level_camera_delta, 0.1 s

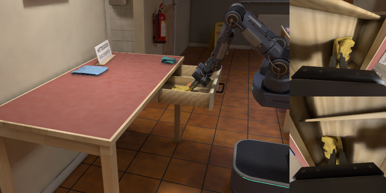R 328 624 1746, -62 78 4, 75 61 -27, 8. L 289 624 1638, -51 78 37, -74 -61 26, 8. Base. Camera 1364, -1 38 92, 100 2 0

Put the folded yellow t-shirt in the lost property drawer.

R504509498497500492498 L503509499497500491498 B500500500
